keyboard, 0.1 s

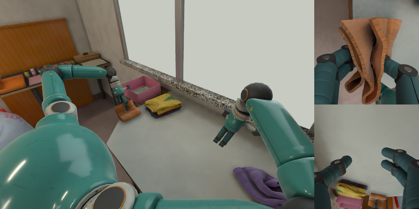R 222 463 442, -13 94 31, -65 15 -74, 49, tips 0 -34 145, 12 33 147, -12 33 147. L -240 559 806, 30 89 -36, 57 -46 -68, 7, tips 0 13 144, 12 -11 146, -12 -11 146. Base. Camera 598, -4 56 83, 100 8 0

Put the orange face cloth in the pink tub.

L> d1 r7 s2 i1 j1 x7
